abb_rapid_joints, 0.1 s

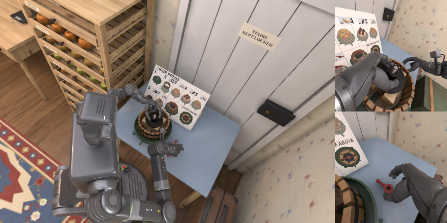R joints 48 12 -82 110 3 -88 116, 402 100 75, 16 47 -87, 95 -32 0, 56, tips 15 11 124, 23 82 125, 6 82 125, -10 40 66, -21 39 60. L joints -27 28 35 134 85 -66 24, 298 258 177, 10 -82 -56, -99 -11 -1, 45, tips 16 -17 124, 23 -77 126, 6 -76 125, -10 -42 57, -22 -41 52. Torso joints 297. Base. Camera 124 -355 1225, 21 51 -83, 97 -19 13
T_ROB_R: MoveAbsJ [47.5,11.9,-81.6,109.8,3.3,-87.6,115.6], vmax, fine, tool0;
T_ROB_R: g_MoveTo 55.8;
T_ROB_R: Set_thumb [15.0,11.4,124.1];
T_ROB_R: Set_index [23.3,82.2,125.4];
T_ROB_R: Set_middle [5.8,82.1,125.0];
T_ROB_R: Set_ring [-9.9,40.0,66.0];
T_ROB_R: Set_little [-21.5,39.4,59.8];
T_ROB_L: MoveAbsJ [-27.3,27.8,35.5,134.2,85.4,-66.2,23.8], vmax, fine, tool0;
T_ROB_L: g_MoveTo 45.0;
T_ROB_L: Set_thumb [15.8,-16.8,124.2];
T_ROB_L: Set_index [22.7,-77.3,125.6];
T_ROB_L: Set_middle [6.4,-76.4,125.4];
T_ROB_L: Set_ring [-9.9,-42.2,57.1];
T_ROB_L: Set_little [-22.0,-41.0,51.9];
Set_torso [296.9];
Set_base [0.0,0.0,0.0];

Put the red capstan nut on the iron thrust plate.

T_ROB_R: g_MoveTo 56.3;
T_ROB_R: Set_thumb [15.0,10.8,124.1];
T_ROB_R: Set_index [23.3,82.4,125.4];
T_ROB_R: Set_ring [-9.7,40.0,66.6];
T_ROB_R: Set_little [-21.1,39.8,59.5];
T_ROB_L: g_MoveTo 54.3;
T_ROB_L: Set_thumb [15.3,-11.5,124.0];
T_ROB_L: Set_index [23.7,-81.3,125.5];
T_ROB_L: Set_middle [6.4,-80.6,125.3];
T_ROB_L: Set_ring [-9.9,-41.3,61.7];
T_ROB_L: Set_little [-21.4,-39.6,56.4];
